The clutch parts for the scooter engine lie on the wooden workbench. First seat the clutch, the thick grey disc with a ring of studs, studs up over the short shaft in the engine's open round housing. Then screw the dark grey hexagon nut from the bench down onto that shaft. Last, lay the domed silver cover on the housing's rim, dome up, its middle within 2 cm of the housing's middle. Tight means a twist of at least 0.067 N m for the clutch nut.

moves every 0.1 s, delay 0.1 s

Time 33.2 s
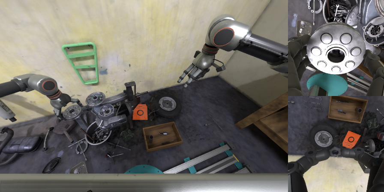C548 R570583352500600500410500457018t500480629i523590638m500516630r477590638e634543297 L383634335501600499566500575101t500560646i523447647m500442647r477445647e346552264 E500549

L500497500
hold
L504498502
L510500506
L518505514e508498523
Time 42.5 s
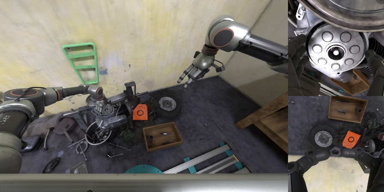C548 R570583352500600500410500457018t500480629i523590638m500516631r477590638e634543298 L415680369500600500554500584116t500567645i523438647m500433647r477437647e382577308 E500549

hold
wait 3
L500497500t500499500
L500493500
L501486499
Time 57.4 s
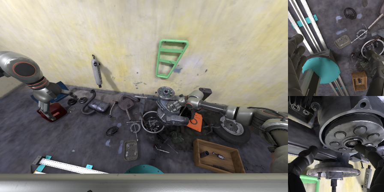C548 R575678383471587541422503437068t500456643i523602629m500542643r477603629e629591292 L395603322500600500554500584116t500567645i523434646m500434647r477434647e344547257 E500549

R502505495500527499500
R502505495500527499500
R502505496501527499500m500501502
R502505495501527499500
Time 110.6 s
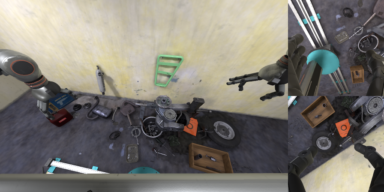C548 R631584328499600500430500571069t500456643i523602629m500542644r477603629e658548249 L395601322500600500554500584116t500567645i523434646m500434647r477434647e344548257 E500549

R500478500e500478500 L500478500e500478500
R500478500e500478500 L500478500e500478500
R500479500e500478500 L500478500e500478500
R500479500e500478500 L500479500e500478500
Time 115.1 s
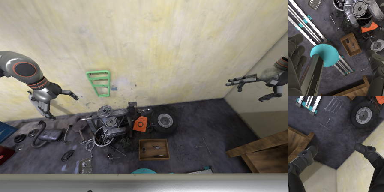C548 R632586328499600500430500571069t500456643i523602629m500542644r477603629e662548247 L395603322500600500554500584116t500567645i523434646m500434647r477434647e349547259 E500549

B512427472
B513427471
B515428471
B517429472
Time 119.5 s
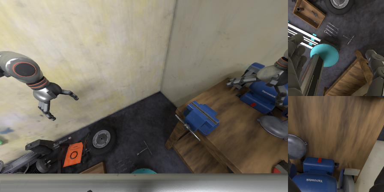C548 R631586328499600500430500571126t500404631i523602629m500598632r477602629e658548249 L395603322500600500554500584116t500567645i523434646m500434647r477434647e344547257 E500549

Rt500494495m500503498r500500499
Rt500498498i500499500m500499501r500501498
R504501496500501500500t500505505i500492504m500492505r500495501
R510503492500502499500t500511510i500487508m500487508r500491504
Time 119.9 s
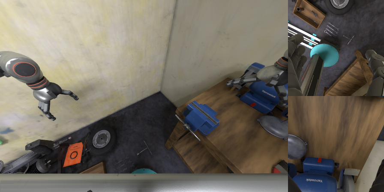C548 R632586328499600500430500571126t500399626i523601630m500601630r477598633e658548249 L395603322500600500554500584116t500567645i523434646m500434647r477434647e344547257 E500549

R519505485501504498500t500511510i500488508m500488508
R529507478502507498500t500508506i500490507m500490506r500494503
R536509472502509497500t500507504i500497501m500496502r500495503
R538510469502509497500t500504503i500498501m500498501r500498501
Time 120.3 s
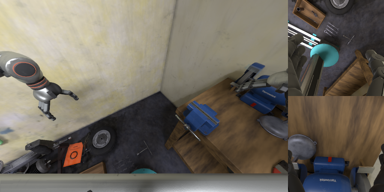C548 R642589320502600502436500577126t500410636i523588638m500587638r477589637e659551240 L395603322500600500554500584116t500567645i523434646m500434647r477434647e344547257 E500549

R539510469502509497500t500507504i500497501m500498501r500497501
R539510470502509496500t500501501i500498502m500499501r500498501
R537513474502509496500t500506503i500497502m500497502r500496503e495514468
R534517479502509496500t500499500i500501500m500501500r500502500e495513473
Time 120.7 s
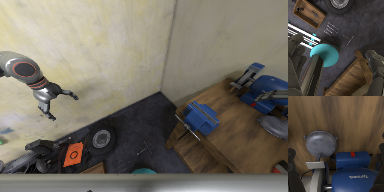C548 R659594307507600504447500585126t500414639i523586639m500585639r477585639e658556223 L395603322500600500554500584116t500567645i523434646m500434647r477434647e344547257 E500549

R530520485502508495500t500499499i500500501m500500501r500501500
R526521490502506495500t500498499i500501500r500501500
R519517495502504496500i500499500m500499500r500499500 L500500500
R512512497501503497500
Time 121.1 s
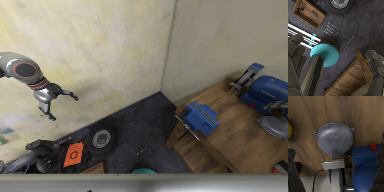C548 R672603301514599507457500590126t500414638i523586640m500586640r477586640e656560213 L395603322500600500554500584116t500567645i523434646m500434647r477434647e344547257 E500549

R507507498
hold
hold
R499499500501500500500
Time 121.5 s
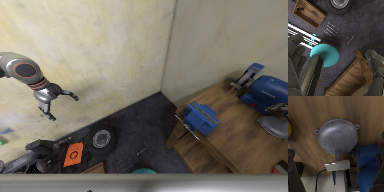C548 R674605300516599507458500591126t500413638i523585640m500585640r477585640e656560212 L395603322500600500554500584116t500567645i523434646m500434647r477434647e344547257 E500549

hold
R500502501
R502507503500500499500
R504512506501500498500
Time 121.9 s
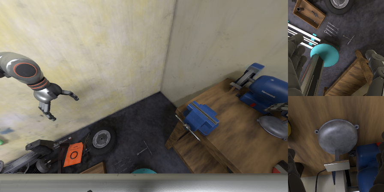C548 R674606301516598508458500591126t500413638i523585640m500585640r477585640e656560212 L395603322500600500554500584116t500567645i523434646m500434647r477434647e344547257 E500549

R506519509501500497500
R508524511502500497500
R508524509
R508520507501500499500e501503505
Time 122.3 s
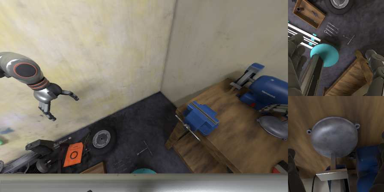C548 R677615305519598509459500591126t500413638i523585640m500585640r477585640e656559214 L395603322500600500554500584116t500567645i523434646m500434647r477434647e344547257 E500549

R508517506e501503505
R507514505
R505510503
R503507502
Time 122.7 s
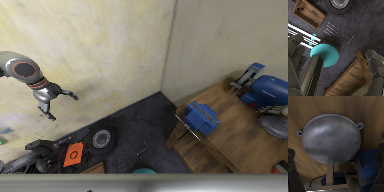C548 R681621307520598510459500591126t500413638i523585640m500585640r477585640e657559216 L395603322500600500554500584116t500567645i523434646m500434647r477434647e344547257 E500549

hold
hold
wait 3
R500500501
hold
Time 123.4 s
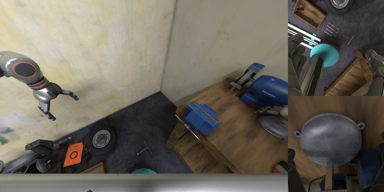C548 R681622307520597510458500591126t500413638i523585640m500585640r477585640e657559217 L395603322500600500554500584116t500567645i523434646m500434647r477434647e344547257 E500549

hold
hold
R501501500
R501503500
R501505500
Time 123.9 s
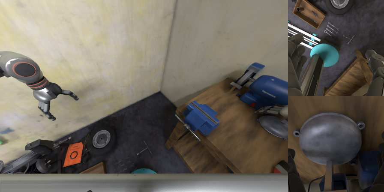C548 R681623308520597510459499591126t500413638i523585640m500585640r477585640e657559217 L395603322500600500554500584116t500567645i523434646m500434647r477434647e344547257 E500549

R502505500
R502504501
R501504501
R501505500
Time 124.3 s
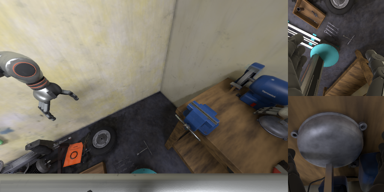C548 R682625308520597510458500591126t500413638i523585640m500585640r477585640e657558218 L395603322500600500554500584116t500567645i523434646m500434647r477434647e344547257 E500549

R501505500
R501504500499500499500
hold
R500500500500500500500
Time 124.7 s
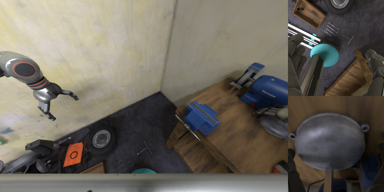C548 R682627308521597509458500591126t500413638i523585640m500585640r477585640e657558218 L395603322500600500554500584116t500567645i523434646m500434647r477434647e344547257 E500549

hold
Rt500501501m500501500
Rt500507504i500495504m500495504r500494504
Rt500512507i500489507m500489507r500489507
Rt500512506i500489506m500488506r500489506
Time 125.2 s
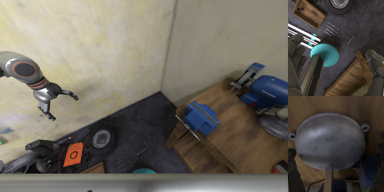C548 R682627308521597509458500591126t500416640i523583641m500583641r477583641e657558218 L395603322500600500554500584116t500567645i523434646m500434647r477434647e344547257 E500549

Rt500510504i500487504m500487504r500488504
Rt500496498i500488502m500488502r500488502
Rt500494497i500489501m500489501r500488501
Rt500496498i500494501m500496500r500496500
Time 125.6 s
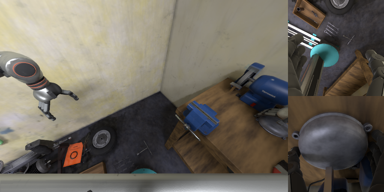C548 R682626308521597509458500591126t500422643i523570646m500567647r477567647e657558218 L396603322500600500554500584116t500567645i523434646m500434647r477434647e344547257 E500549

Rt500508504i500494502m500497501r500498501
Rt500520508i500489502m500493501r500494501
Rt500529510i500483503m500486502r500487502
Ri500483502m500486501
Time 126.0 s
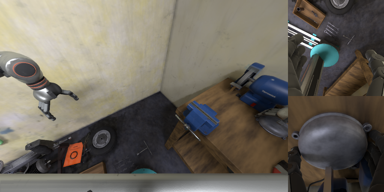C548 R682626308520597510458500591122t500424644i523567646m500564647r477563648e657558218 L396603322500600500554500584116t500567645i523434646m500434647r477434647e344547257 E500549

Rt500523506i500488502m500482502r500489501
hold
Rt500522505
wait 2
R500502499
R499501498
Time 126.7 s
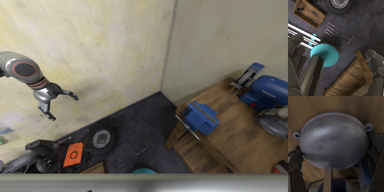C548 R682626308520597510458500591120t500427646i523562647m500564647r477561648e657558218 L396603322500600500554500584116t500567645i523434646m500434647r477434647e344547257 E500549

R495500496
R491498493
R487496491t500520506m500481503r500488502
R484493490
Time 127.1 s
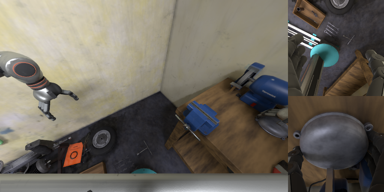C548 R680626306520597509459500591120t500427646i523562647m500564647r477561648e657558216 L395603322500600500554500584116t500567645i523434646m500434647r477434647e344547257 E500549

R480489489
R477484487i500492501m500483502r500490501e496505486
R475478487
R474472489
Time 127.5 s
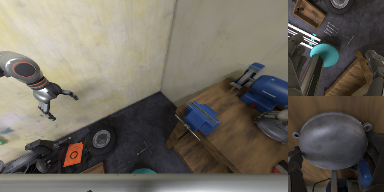C548 R673623302521597509458500591120t500426645i523561647m500563647r477560648e655559210 L395603322500600500554500584116t500567645i523434646m500434647r477434647e344547257 E500549

R473469492500499500500
R472467495500497501500
R472469501499492501500e501503505
R473473508499488500500
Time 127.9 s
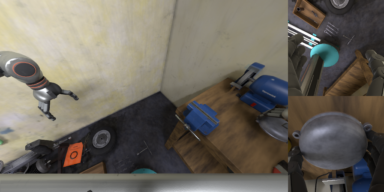C548 R661610298521597510457500590120t500426645i523561647m500563647r477560648e654560206 L395603322500600500554500584116t500567645i523434646m500434647r477434647e344547257 E500549

R473476513499485500500
R473477515499483501500
R473477515500482501500
R473479515500482500500
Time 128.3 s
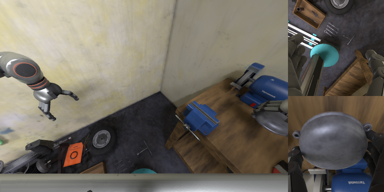C548 R648598302518597513438501579120t500426645i523561647m500563647r477560648e656559212 L395603322500600500554500584116t500567645i523434646m500434647r477434647e344547257 E500549

R473483515500483500500
R473487516499483501500
R474491516499483501500t500520505i500493501m500482502r500490501
R474494516499483501500
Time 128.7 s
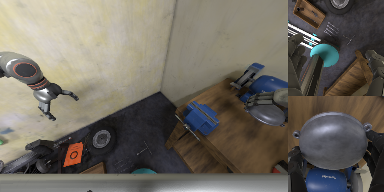C548 R636591309513598517419501559120t500426645i523561647m500563647r477560648e658556222 L395603322500600500554500584116t500567645i523434646m500434647r477434647e344547257 E500549

R473495516499483501500
R473496516499482501500
R474496517500482501500
R474496517500483501500
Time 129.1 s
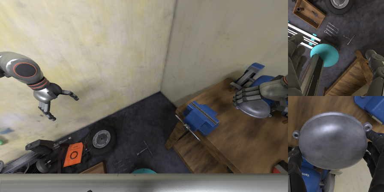C548 R625589315508598518408501539120t500425645i523561647m500563647r477559648e659553232 L395603322500600500554500584116t500567645i523434646m500434647r477434647e344547257 E500549

R473496516500483500500
R473496516500483500500
R473495516501483501500
R474495516501483501500
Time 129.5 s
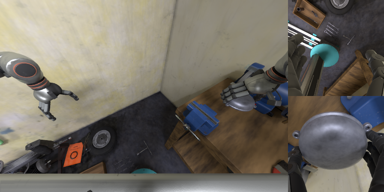C548 R614588323503598519401500513120t500425645i523561647m500563647r477559648e658549243 L395603322500600500554500584116t500567645i523434646m500434647r477434647e344547257 E500549

R474495516501483500500
R474495516501483500500
R474496516502483501500e493490523
R475496514502484501500
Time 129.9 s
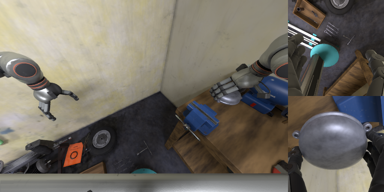C548 R600586331497598520401500483120t500425645i523561647m500563647r477559648e656546255 L395603322500600500554500584116t500567645i523434646m500434647r477434647e344547257 E500549

R481496511502487500500
R488497507501492500500
R494498503
R498499501501499500500
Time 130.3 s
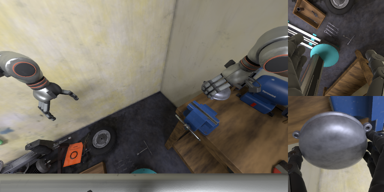C548 R592584336492598521406500465120t500425645i523561647m500563647r477559648e654543262 L396603322500600500554500584116t500567645i523434646m500434647r477434647e344547257 E500549

Rt500519506i500494501m500482502r500489502
hold
hold
B499502501
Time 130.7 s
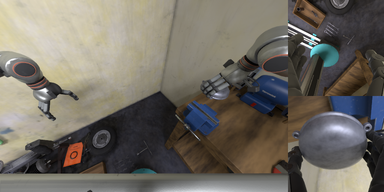C548 R591584336492597521407500464120t500425645i523561647m500563647r477559648e654543262 L395603322500600500554500584116t500567645i523434646m500434647r477434647e344547257 E500549

B497505503
L499500500 B495509504
R498498499500500500500 B493513506
R498498499 B490516508
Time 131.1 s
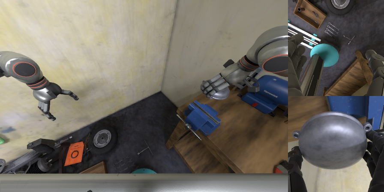C548 R591584336492597521407500464120t500425645i523560647m500563647r477559648e653543262 L395603322500600500554500584116t500567645i523434646m500434647r477434647e343547256 E500549

B488520510
B486524511
B484527513
B483530515
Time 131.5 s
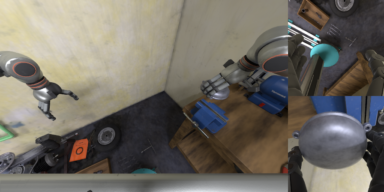C548 R591584336492597521407500464120t500425645i523560647m500563647r477559648e654543262 L395603322500600500554500584116t500567645i523434646m500434647r477434647e344547257 E500549

Rt500518505m500482502 B481534516
B480537517
B479541519
B478544521
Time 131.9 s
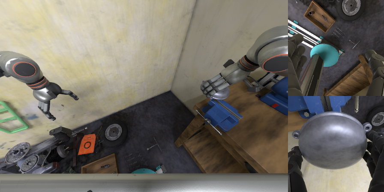C548 R591584336492597521407500464120t500425645i523560647m500563647r477559648e651543262 L395603322500600500554500584116t500567645i523434646m500434647r477434647e341547254 E500549

B477547522
B476551523
B476554524
B476557525
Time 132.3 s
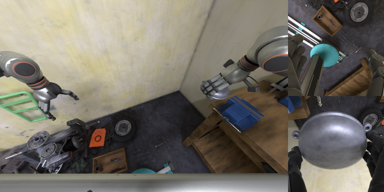C548 R591584336492597521407500464120t500425645i523560647m500562647r477559648e654543262 L395603322500600500554500584116t500567645i523434646m500434647r477434647e344547257 E500549

B476559526
B476562526
B477565527
B478567528
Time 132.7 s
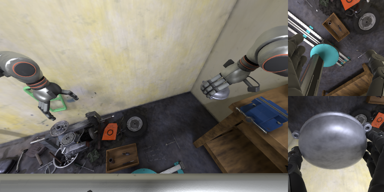C548 R591584336492597521407500464120t500425645i523560647m500562647r477559648e654543262 L395603322500600500554500584116t500567645i523434646m500434647r477434647e344547257 E500549

B479568529
B480570529
B481571529
B483572529
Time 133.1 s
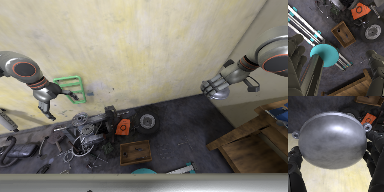C548 R591584336492597521407500464120t500425645i523560647m500562647r477559648e650543263 L395603322500600500554500584116t500567645i523434646m500434647r477434647e340547254 E500549

B485572530
B486573530
B488573529
B490572529
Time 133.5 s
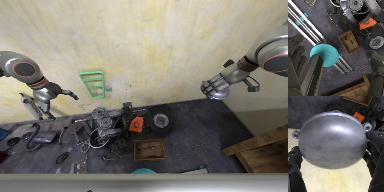C548 R591584336492597521407500464120t500425645i523560647m500562647r477559648e654543262 L395603322500600500554500584116t500567645i523434646m500434647r477434647e344547257 E500549

B491571529
Rm500481502 B493570528
B495569528
B497567527
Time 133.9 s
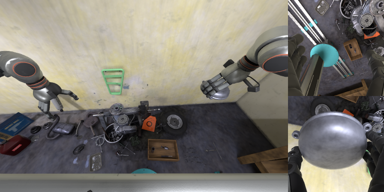C548 R591584336492597521407500464120t500425645i523560647m500562647r477559648e654543263 L395603322500600500554500584116t500567645i523434646m500434647r477434647e344547257 E500549

B498565526
B499562525
R501499499 B501559525
B502557523
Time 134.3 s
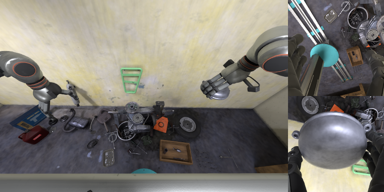C548 R591584336492597521407500464120t500425645i523560647m500562647r477559648e654543262 L396603322500600500554500584116t500567645i523434646m500434647r477434647e345547257 E500549

B502554522
B503550521
B504547520
B504544518
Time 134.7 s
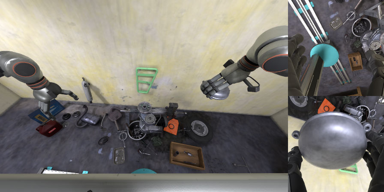C548 R591584336492597521407500464120t500425645i523560647m500562647r477559648e654543262 L396603322500600500554500584116t500567645i523434646m500434647r477434647e345547257 E500549

B505540516
B505535515
B504531514
Ri500496500 B504528512
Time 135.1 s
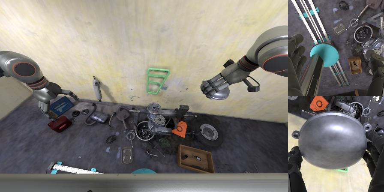C548 R591584336492597521407500464120t500425645i523560647m500562647r477559648e654543262 L396603322500600500554500584116t500567645i523434646m500434647r477434647e345547257 E500549

B504524510
B503520509
B503516507
B503511505
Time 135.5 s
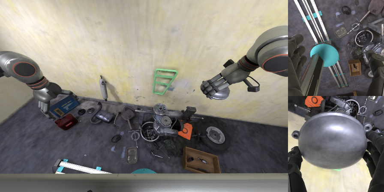C548 R591584336492597521407500464120t500425645i523560647m500562647r477559648e654543262 L396603322500600500554500584116t500567645i523434646m500434647r477434647e345547257 E500549

B501507503
hold
hold
hold
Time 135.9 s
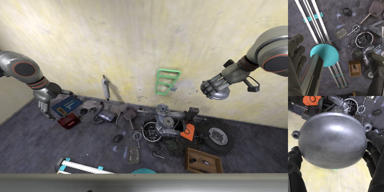C548 R591584336492597521407500464120t500425645i523560647m500562647r477559648e654543262 L396603322500600500554500584116t500567645i523434646m500434647r477434647e344547257 E500549

hold
hold
hold
Rm500480503
